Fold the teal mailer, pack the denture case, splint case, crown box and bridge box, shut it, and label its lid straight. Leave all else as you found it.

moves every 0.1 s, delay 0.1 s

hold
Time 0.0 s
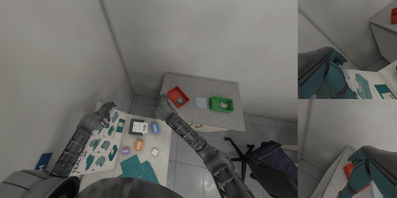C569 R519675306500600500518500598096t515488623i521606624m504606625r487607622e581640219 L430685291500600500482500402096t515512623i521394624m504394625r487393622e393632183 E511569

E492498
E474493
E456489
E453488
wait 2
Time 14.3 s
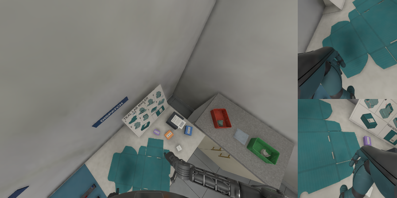C565 R540725226520594472446534577036t515512611i515582613m506544574r490540566e619622200 L445725168500594466500466406036t515488611i515418613m506457575r490460566e391598150 E500566

L500500501
hold
L500500501
L500500501
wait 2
R501518504 L501519504e500519511
R502535508 L501537507e502536522
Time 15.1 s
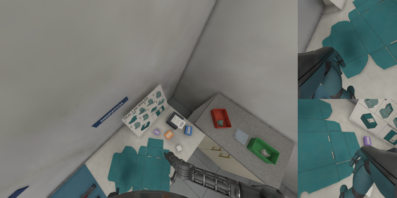C565 R540725226520594472446534577036t515512611i515582613m506544574r490540566e619622200 L445725168500594466500466406036t515488611i515418613m506457575r490460566e391598150 E500566

R502541510 L500543510e507537521
R502535508 L500536506e513527512
R501527504 L501528502
R501519502 L500520502
R500510501 L500511501
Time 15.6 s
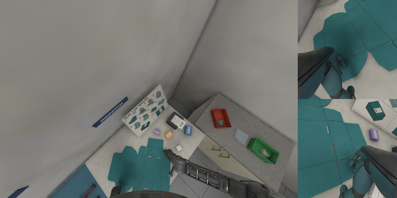C565 R541742229520594472446534577036t515512611i515582613m506544574r490540566e611629202 L446742171500594466500466406036t515488611i515418613m506457575r490460566e395613157 E500566

hold
Ri500504501 Li500495502
Li499494503
Ri499505502 L500503497i499493503
Ri499506502 L500502497
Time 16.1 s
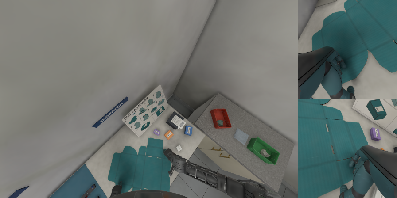C566 R541746227519594473445533577034t515512611i516578611m506544574r490540566e610632199 L446746169501594467500467406034t515488611i515422611m506457575r490460566e397616154 E500566

R502501496i499507502 L499501497i499492503
R503501490 L498501495i499492503
R504502481i500507502 L496502491
R505502471 L493502487i500492503
R506503463i500503503 L491503483
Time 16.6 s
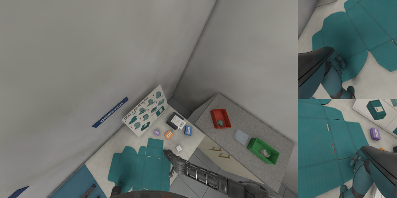C566 R542745224519595474446533577037t515512611i515583612m506544574r490540566e611631197 L446746168501594467500467406035t515488611i515419612m506457575r490460566e397615154 E500566

R506503460 L490503482
R506503459i500501503 L490504482i499496503
R506504460 L491504482i498496503
R506504462i501501502 L492504482
R506503467e501496489 L493504484i498496503
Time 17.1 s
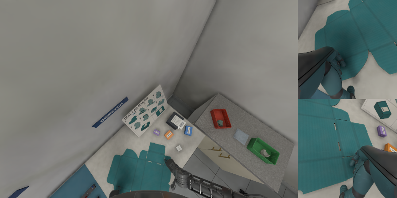C566 R543745208519595474445532577037t516512611i515583613m506544574r490540566e612628187 L443745162501595468500468405036t515488611i516417612m506457575r490460566e396613153 E500566

R506503471i501502502 L494504486
R505503482i500502502 Li499497503
L497504494
Ri500502502
Li499497503
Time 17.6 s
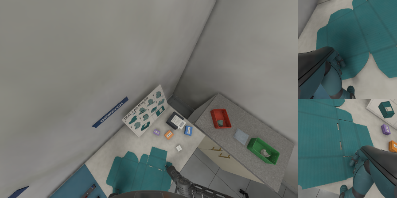C565 R544743201519595474445532577036t515512611i515582613m506544574r490540566e612625186 L441743161501595468500468405036t515488611i515418613m506457575r490460566e396611155 E500566

R503503495
R504504491 L497504493
R504504486 L496505492
R505504482 L496505490
R505504485 L496505491i499496502
R504504489
